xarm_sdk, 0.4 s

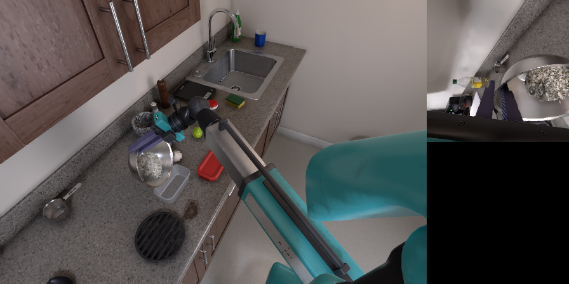R 227 762 249, -60 64 -49, 40 -30 -87, 15. Camera -113 264 875, 59 33 -74, 47 -88 -2
arm.set_servo_cartesian([226.7, 762.1, 249.1, -119.6, -4.4, 45.6])
arm.set_gripper_position(97)

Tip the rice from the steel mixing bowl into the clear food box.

arm.set_servo_cartesian([233.9, 725.6, 254.0, -110.3, -10.9, 44.7])
arm.set_gripper_position(0)
